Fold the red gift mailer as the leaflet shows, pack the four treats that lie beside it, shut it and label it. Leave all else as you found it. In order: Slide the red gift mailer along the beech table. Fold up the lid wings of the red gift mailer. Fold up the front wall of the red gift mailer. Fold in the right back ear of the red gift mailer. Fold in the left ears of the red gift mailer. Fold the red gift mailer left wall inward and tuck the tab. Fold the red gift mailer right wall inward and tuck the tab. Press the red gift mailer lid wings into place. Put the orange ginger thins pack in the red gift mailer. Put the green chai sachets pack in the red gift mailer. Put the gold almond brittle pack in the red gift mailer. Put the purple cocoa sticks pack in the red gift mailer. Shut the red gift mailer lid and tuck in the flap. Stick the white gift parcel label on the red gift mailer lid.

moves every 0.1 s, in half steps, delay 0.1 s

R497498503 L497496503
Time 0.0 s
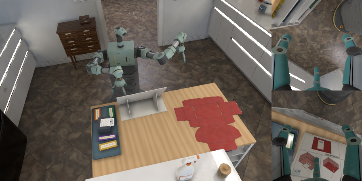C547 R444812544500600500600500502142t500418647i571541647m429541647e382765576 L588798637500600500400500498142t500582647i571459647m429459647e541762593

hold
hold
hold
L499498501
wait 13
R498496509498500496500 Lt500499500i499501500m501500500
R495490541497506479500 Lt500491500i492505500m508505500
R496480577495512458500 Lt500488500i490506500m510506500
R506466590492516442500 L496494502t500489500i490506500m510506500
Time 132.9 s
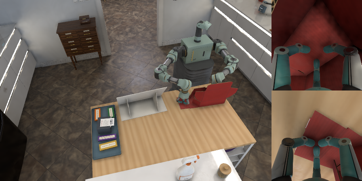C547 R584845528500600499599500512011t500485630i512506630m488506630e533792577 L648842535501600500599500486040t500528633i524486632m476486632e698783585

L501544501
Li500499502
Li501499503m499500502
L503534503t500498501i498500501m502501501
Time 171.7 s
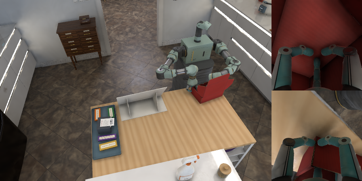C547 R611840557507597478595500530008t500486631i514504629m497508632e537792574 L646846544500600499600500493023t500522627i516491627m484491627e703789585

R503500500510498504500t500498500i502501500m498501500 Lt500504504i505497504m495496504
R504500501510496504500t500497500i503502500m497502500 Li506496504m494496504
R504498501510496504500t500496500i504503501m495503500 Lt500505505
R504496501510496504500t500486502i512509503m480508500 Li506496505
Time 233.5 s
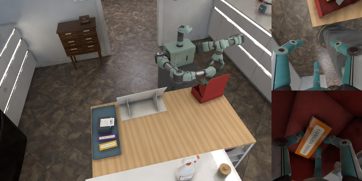C547 R641837555500600499465500594053t500452647i520519644m479519644e571778548 L668802601500600500412500452088t500552647i545474647m455474647e723758640

R497412503t500486499i524509502m476510502 L499492507500534500500
R493386507t500488500i524509502m476509502
R474390533t500495500 L497496503
R448412558t500502500m492502500
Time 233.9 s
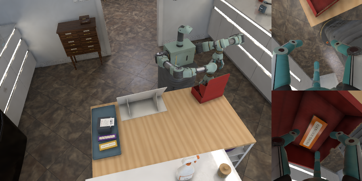C547 R641823555500600499465501594093t500439647i543527646m457527646e571771549 L668801602500600500405500469088t500552647i545474647m455474647e723758642

R416444578501508501500t500504500i504501500m496501500
R394462577501518501500t500503500
R376472556501534501500e406504476
R365472533500548500500
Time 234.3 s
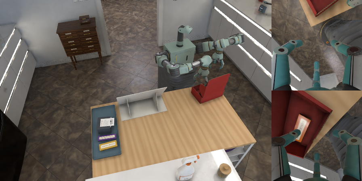C547 R628814567500600499470501595098t500442647i549529646m451528646e562763549 L668801602500600500405500469088t500552647i545474647m455474647e723758642

R356472512500558500500
R356470501501562501500
R359470496501570501500
R367472497501576501500
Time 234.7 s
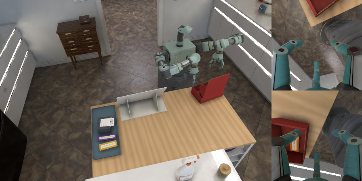C547 R605809569500600499502501600098t500443647i549529646m451528646e543764546 L668801602500600500405500469088t500552647i545474647m455474647e723758642

R378474496501584501500
R388476497501586501500
R394478497501588501500
R396478497500588500500
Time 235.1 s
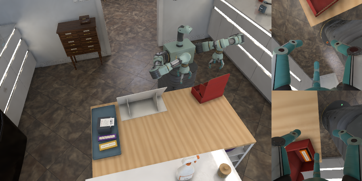C547 R585805568500600500547500588098t500443647i549529646m451528646e523764547 L668801602500600500405500469088t500552647i545474647m455474647e724758642

R396478497500590500500
R403478498500584500500
R431484500501560501500
R463492499501532501500
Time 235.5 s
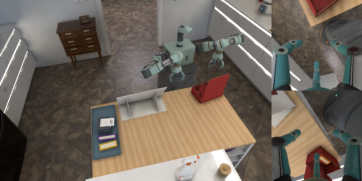C547 R568802567500600500584500554098t500443647i549529646m451528646e506766552 L668801602500600500405500469088t500552647i545474647m455474647e724758642

R489496501
hold
hold
hold
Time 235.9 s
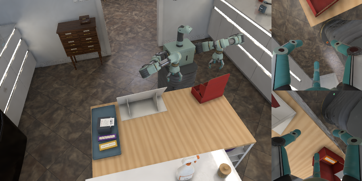C547 R565801567500600501588500547098t500443647i549529646m451528646e501766554 L668801602500600500405500469088t500552647i545474647m455474647e724758642

hold
hold
R500500503
L500498503
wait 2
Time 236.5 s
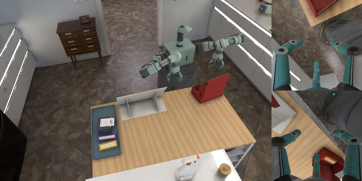C547 R565801567500600501588500547098t500443647i549529646m451528646e501766554 L668801602500600500405500469088t500552647i545474647m455474647e724758642

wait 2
B500498500
B499494500
B498489501
B496485501
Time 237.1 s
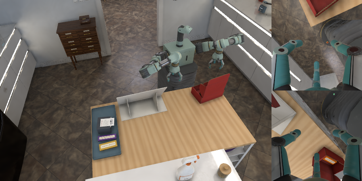C547 R565801567500600501588500547098t500443647i549529646m451528646e500766553 L668801602499600500405499469088t500552647i545474647m455474647e723758642

B495480501
B495476502
B494472502
B493468502
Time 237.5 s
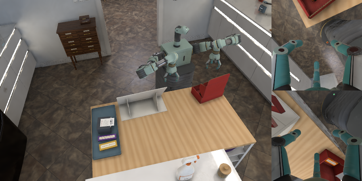C547 R557801566500600501588500547098t500443647i549529646m451528646e493766552 L660801602500600500405500469088t500552647i545474647m455474647e715758642

B492463502
B492459503
B491455503
B490452503
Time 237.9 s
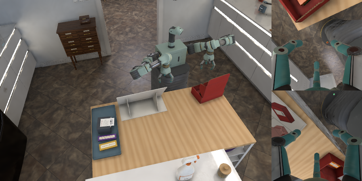C547 R543801564500600501588500548098t500443647i549529646m451528646e479766550 L646801601499600500405499468088t500552647i545474647m455474647e700758641

B489448504
B488445504
B487442504
L496496502 B487439504
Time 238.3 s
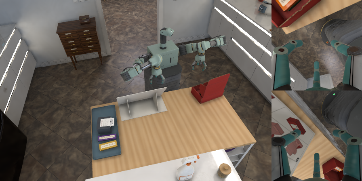C547 R523801561500600501587500549098t500443647i549529646m451528646e459766546 L625801599500600500406500467088t500552647i545474647m455474647e679758640

B487436504
B486433504
B485431505
B485429505
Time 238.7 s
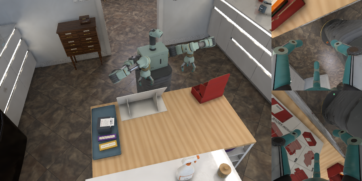C547 R498801558500600501587500550098t500443647i549529646m451528646e434766542 L599801596500600500406500466088t500552647i545474647m455474647e653758638

B485427505
B484426505
B484425505
B484423505
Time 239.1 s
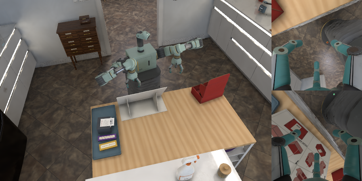C547 R469801553500600501586500551098t500443647i549529646m451528646e405766537 L570801593500600500406500465088t500552647i545474647m455474647e623758636

B484422505
B483422505
B483422505
B484421505
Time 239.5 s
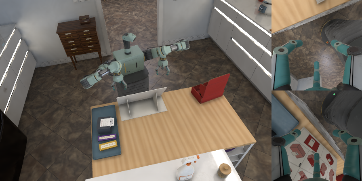C547 R438801548500600501585500552098t500443647i549529646m451528646e375766530 L538801589500600500407500463088t500552647i545474647m455474647e591758632

B484422506
B484422505
B484423505
B484424505
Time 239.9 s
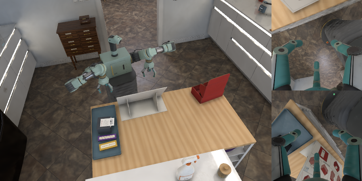C547 R407801542500600501584500554098t500443647i549529646m451528646e344766523 L506801585500600500408500462088t500552647i545474647m455474647e559758629

B484426505
B484427505
B485429505
B486431505
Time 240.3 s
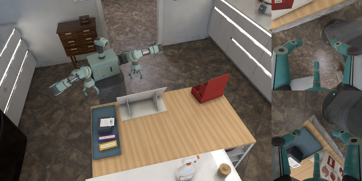C547 R377801536500600501584500555098t500443647i549529646m451528646e315766517 L476801580500600500408500461088t500552647i545474647m455474647e528758625

B486433504
B486435504
B487438504
B488442504
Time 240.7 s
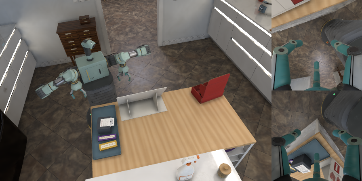C547 R350801530500600501583500556098t500443647i549529646m451528646e288766510 L449801575500600500409500459088t500552647i545474647m455474647e500758621

B488445504
B489448504
B490451503
B490455503
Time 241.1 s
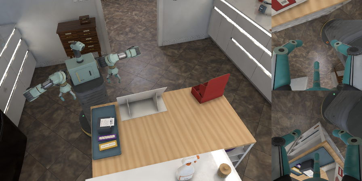C547 R328801525500600501582500557098t500443647i549529646m451528646e267766504 L426801572500600500409500458088t500552647i545474647m455474647e477758618

B491459503
B492463503
B493467502
B494471502
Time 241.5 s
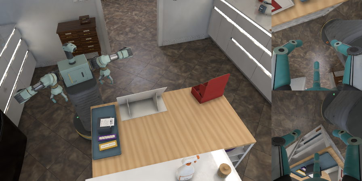C547 R312801521500600501582500558098t500443647i549529646m451528646e250766499 L409801568500600500409500458088t500552647i545474647m455474647e460758615

B495475502
B496479501
B496484501
B497489501
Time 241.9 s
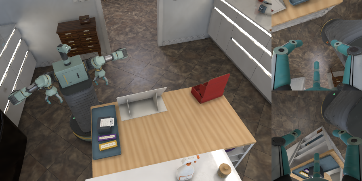C547 R302801518500600501581500558098t500443647i549529646m451528646e240766497 L399801566500600500410500457088t500552647i545474647m455474647e449758613

B499494501
B500497501
B502496504
B505491511
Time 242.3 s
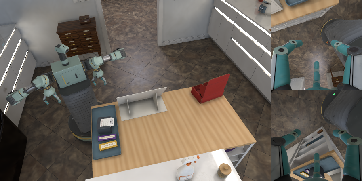C547 R299801517500600501581500558098t500443647i549529646m451528646e237766496 L396801566500600500410500457088t500552647i545474647m455474647e446758612

B508484519
B511478526
B514472533
B518466540
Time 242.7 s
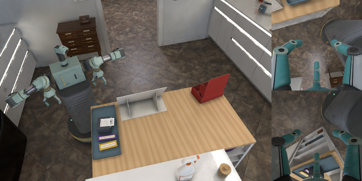C547 R300801512499600500578500562098t500443647i549529646m451528646e239766487 L395801565499600500412499453088t500552647i545474647m455474647e442758614

B521461547
B524456553
B526452559
B529448564
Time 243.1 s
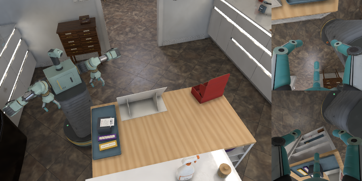C547 R303801497500600500570500572098t500443647i549529646m451528646e245766465 L390801562500600500419500442088t500552647i545474647m455474647e430758616

B531444568
B533441571
B535438575
B537436578
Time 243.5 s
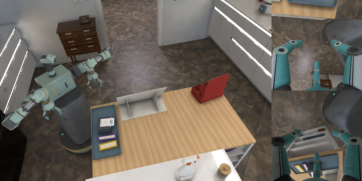C547 R310801477499600500555500584098t500443647i549529646m451528646e260766434 L383801557500600500431500427088t500552647i545474647m455474647e413758618

B538435581
B539434582
B539433582
B538433582
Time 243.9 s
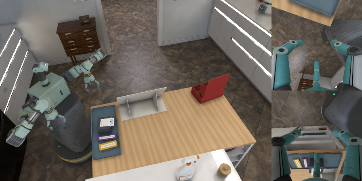C547 R324801454499600500534500594098t500443647i549529646m451528646e286766402 L377801549500600500450500414088t500552647i545474647m455474647e393758616

B538434581
B538435580
B537437578
B535439575
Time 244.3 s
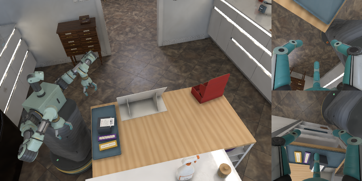C547 R343801435499600500512500599098t500443647i549529646m451528646e318766375 L373801540500600500471500404088t500552647i545474647m455474647e373758608

B533441571
B531445567
B529449563
B526453558
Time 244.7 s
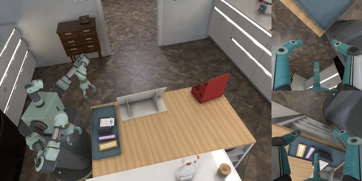C547 R364801423499600500491500600098t500443647i549529646m451528646e352766359 L372801531500600500491500400088t500552647i545474647m455474647e357758598

B523457552
B520462546
B517467539
B514473532
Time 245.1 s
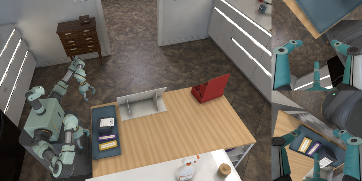C547 R381801416499600500476500597098t500443647i549529646m451528646e378766351 L372801524500600500507500400088t500552647i545474647m455474647e347758588

B511479525
B508485518
B504491511
hold
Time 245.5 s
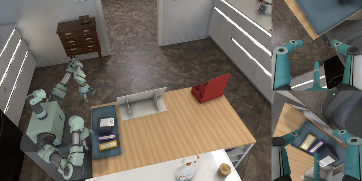C547 R390801414499600500469500595098t500443647i549529646m451528646e392766349 L373801521500600500514500401088t500552647i545474647m455474647e342758583

hold
hold
hold
hold
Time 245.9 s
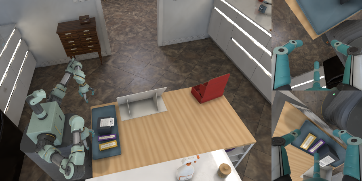C547 R390801414499600500468500595098t500443647i549529646m451528646e393766349 L372801521500600500515500401088t500552647i545474647m455474647e342758583

hold
hold
hold
R537510519500504500500t500503500i498499500m502499500 Lt500503500i503499500m497499500
